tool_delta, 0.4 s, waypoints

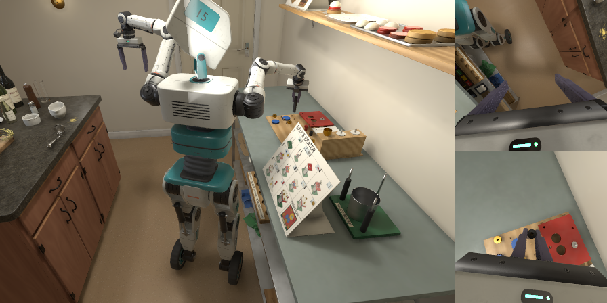R 446 694 1622, 15 88 45, 95 0 -32, 19. L -532 451 1519, 0 100 0, -96 0 27, 128. Base. Camera 835, 0 56 83, 100 1 0

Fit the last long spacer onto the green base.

R411570400482500532481 L500500500
